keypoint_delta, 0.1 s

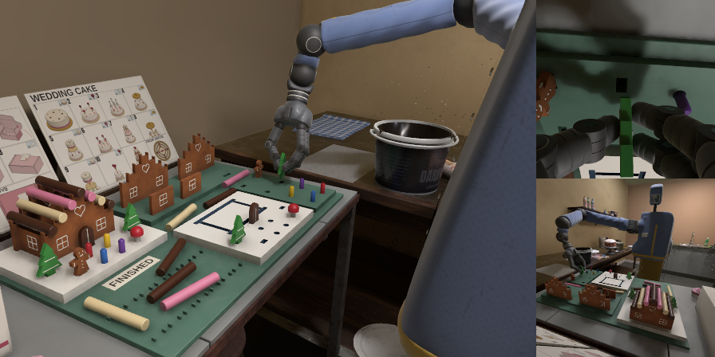R 58 420 1220, -18 89 -42, 89 -3 -46, 6, tips 0 -15 177, 15 13 178, -15 15 178. Camera 503, 1 36 93, 100 -4 0

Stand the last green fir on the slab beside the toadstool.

R499491462506499496494499502t500503499i500497499m500498499
